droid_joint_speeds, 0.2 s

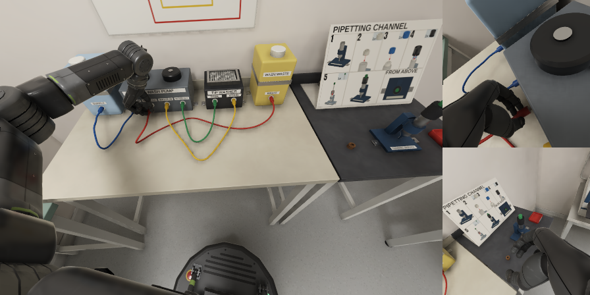R joints 128 81 -82 131 -102 94 -60, 429 -328 303, 49 42 -76, 52 -84 -13, 29, tips 15 25 125, 24 69 125, 7 69 126, -10 41 66, -22 39 59. L joints 97 49 -92 72 71 -98 130, 578 417 52, 15 -22 -96, 26 -93 26, 8, tips 15 -35 124, 23 -59 126, 6 -56 125, -10 -43 56, -22 -42 51. Torso joints 207. Base. Head 12 46. Camera 134 16 483, 58 14 -80, 20 -98 -3

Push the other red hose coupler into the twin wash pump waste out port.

[0.00, 0.00, 0.00, 0.00, 0.00, 0.00, 0.00, 0.69, 0.000, 0.000, 0.000, 0.000, 0.000, 0.000, 0.000, 0.000, 0.000, 0.000, 0.000, 0.000, 0.000, 0.000, 0.000, -0.01, -0.09, 0.01, -0.20, -0.02, 0.03, -0.11, 1.00, 0.000, 0.000, 0.000, 0.000, 0.000, 0.000, 0.000, 0.000, 0.000, 0.000, 0.000, 0.000, 0.000, 0.000, 0.000, 0.000, 0.000, 0.000, 0.00, 0.00, 0.00]
